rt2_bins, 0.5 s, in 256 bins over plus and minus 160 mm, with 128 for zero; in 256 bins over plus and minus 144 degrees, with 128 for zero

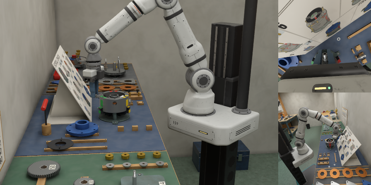R 444 -295 94, -1 0 -100, -93 -37 0, 17. Base. Camera 1477 1013 611, -68 -67 -29, -71 71 1

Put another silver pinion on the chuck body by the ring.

0 122 143 128 128 128 128 255 128 128 128
